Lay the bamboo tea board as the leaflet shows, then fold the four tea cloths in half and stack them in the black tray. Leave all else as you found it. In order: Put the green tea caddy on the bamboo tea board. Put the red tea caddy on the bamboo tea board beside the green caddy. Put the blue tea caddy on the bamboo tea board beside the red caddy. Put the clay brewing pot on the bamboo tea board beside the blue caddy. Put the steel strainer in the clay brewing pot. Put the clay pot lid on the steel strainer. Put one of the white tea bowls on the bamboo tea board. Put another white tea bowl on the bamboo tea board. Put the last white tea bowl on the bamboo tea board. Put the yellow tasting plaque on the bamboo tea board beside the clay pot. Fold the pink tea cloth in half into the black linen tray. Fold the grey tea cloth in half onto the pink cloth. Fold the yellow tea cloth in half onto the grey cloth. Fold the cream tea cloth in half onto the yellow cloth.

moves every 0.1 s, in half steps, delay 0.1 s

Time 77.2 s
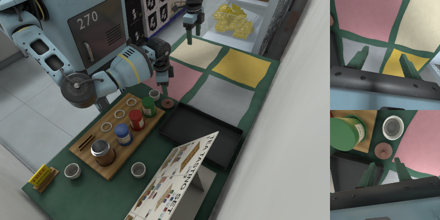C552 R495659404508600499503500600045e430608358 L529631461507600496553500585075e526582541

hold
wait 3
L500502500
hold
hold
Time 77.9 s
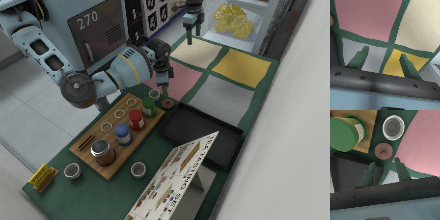C552 R495659404509600499503500600045e429608358 L529632461507600496553500585075e526582541

hold
R500504500
R502510500
R502516500
R504522498502502500497
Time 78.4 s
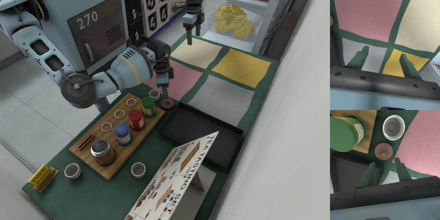C552 R496660404509600499503500600045e429609358 L529632461507600496553500585075e526582541

R504530498
R503534496e496506502
R504536498
R504536498
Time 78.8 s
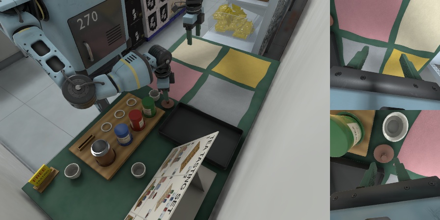C552 R496667403509600500504500600042e429611359 L529632461508600496553500585075e526582541

R502536500
R502532500
R502526498
R500520500
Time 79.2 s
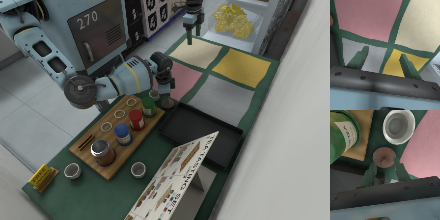C552 R497674403508600500503500600042e428613361 L529632461507600496553500585075e526582541

R500514500
R500510500
hold
hold
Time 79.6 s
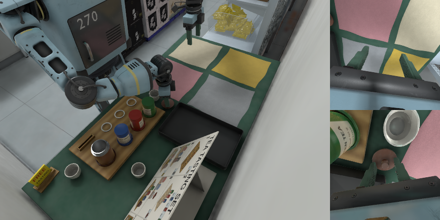C552 R497677403509600500503500600042e428614362 L529632461507600496553500585075e526582541

hold
R500500500500500500496
hold
R500500500500500500496
hold
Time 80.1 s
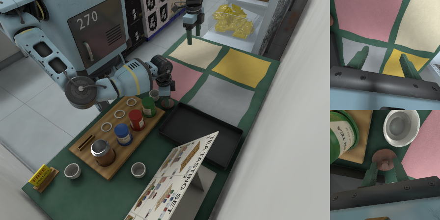C552 R497677403509600500503500600038e428614362 L529632461507600496553500585075e526582541

R500500500500500500496
hold
R500500500500500500496
hold
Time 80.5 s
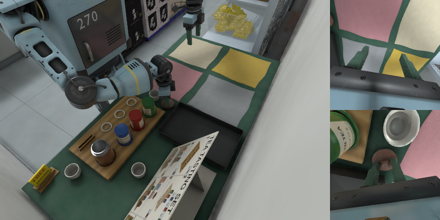C552 R497677403509600500503500600030e428614362 L529632461507600496553500585075e526582541

R500500500500500500496
hold
R500500500500500500496
hold
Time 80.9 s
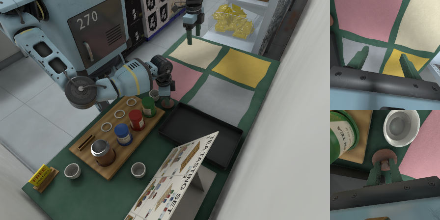C552 R497677403509600500503500600022e428614362 L529632461507600496553500585075e526582541

R500500500500500500496
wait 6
R500502502
hold
hold
R498492500
R498482500
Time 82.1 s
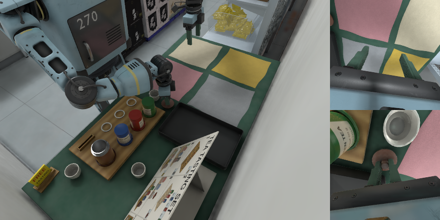C552 R497677403509600500503500600018e428614362 L529632461507600496553500585075e526582541

R500464500
R500452498
R498436496
R495426493
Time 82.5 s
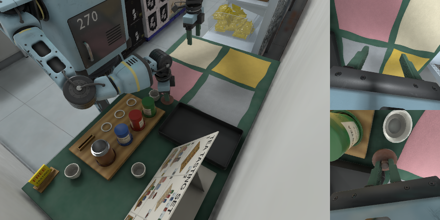C552 R497669403509600500503500600018e428612360 L529632461507600496553500585075e526582541

R493422489e505466475
R490426487e503464475
R490434487
R491446489
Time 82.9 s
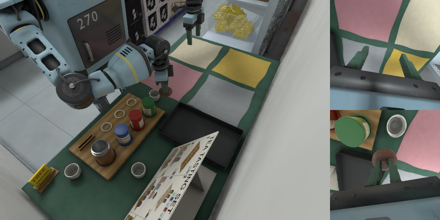C552 R495652400509600500504500600018e429606355 L529632461508600496553500585075e526582541

R493462491
R495476495
hold
R500496500
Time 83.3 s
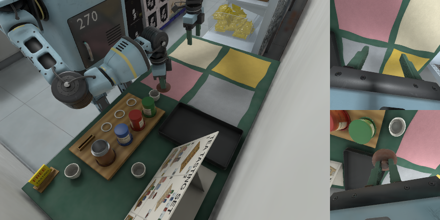C552 R493645399509600500503500600018e429602353 L529632461507600496553500585075e526582541

hold
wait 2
R499500494500502500500
R494500485500508500500
R484500468500516500500e474518487
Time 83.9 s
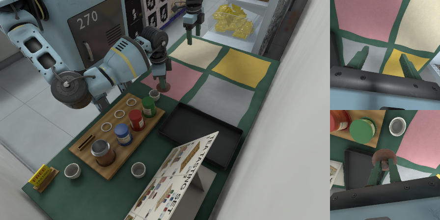C552 R493645398509600500505500600018e428602352 L529632461507600496553500585075e526582541

R474504451500522500500e460532485
R463506432500530500500e443538479
R453506417500536500500e431538476
R442510404500540500500e416540474
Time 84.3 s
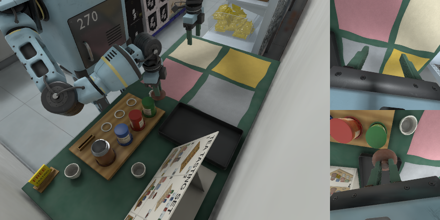C552 R487645386509600499523499597018e420607349 L529632461507600496553500585075e526582541

R429512396500542500500e404538474
R420510393500542500500e398534476
R414506392498542500500e397526481
R408506397498540502500e395518485
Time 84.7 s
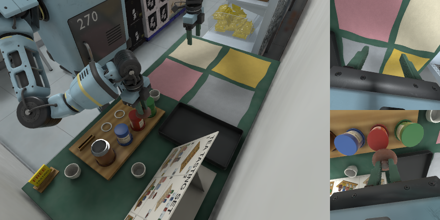C552 R471647364508600496552499585018e400615343 L529632461507600496553500585075e526582541

R407500405500538502500e400508488
R413494418500534500500e406500494
R418492428500530500500e417496496
R428490436500524502500e427492497
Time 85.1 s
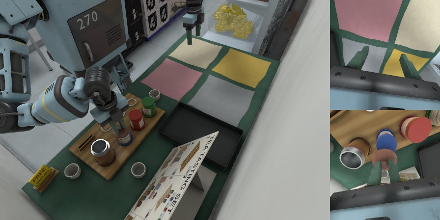C552 R452647344507600494573499568018e378618341 L529632461508600496553500585075e526582541

R437490449500520502500e441490497
R449488460498516500500e451490498
R458490471498512500500e462492501
R471494481500508500500
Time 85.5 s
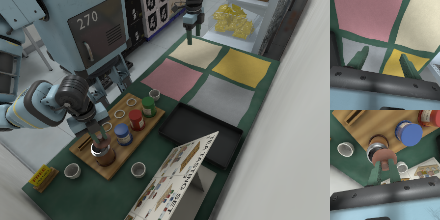C552 R439645334506600493582500557018e364616340 L529632461507600496553500585075e526582541

R486496488
R496500497500502502500
hold
hold
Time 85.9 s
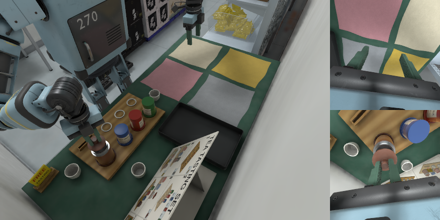C552 R436644332505600492584500555018e361614340 L529632461507600496553500585075e526582541

hold
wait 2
R502498500
hold
R500498500
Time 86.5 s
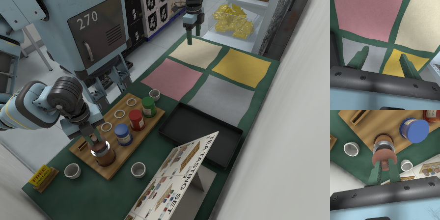C552 R436643332505600492584500555018e361614340 L529632461507600496553500585075e526582541

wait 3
R500502500
R498506500e492492497
R498508500e487486494
R498510498e489486493
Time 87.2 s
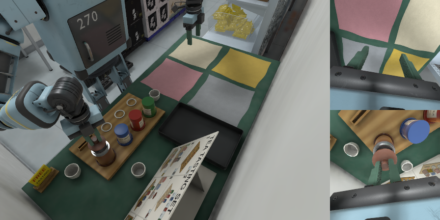C552 R436644332505600492584500555018e360614340 L529632461507600496553500585075e526582541

R500512500e491490495
R500510500e491490493
R500508500e493488493
R500512502e493490495
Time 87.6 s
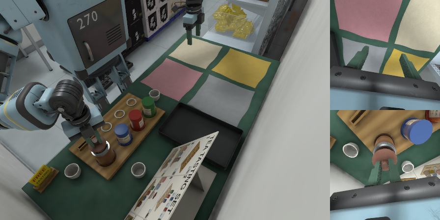C552 R435647332505600492584500555018e359611339 L529632461507600496553500585075e526582541

R500510500e494492497
R500512500
R500510500
R500506500
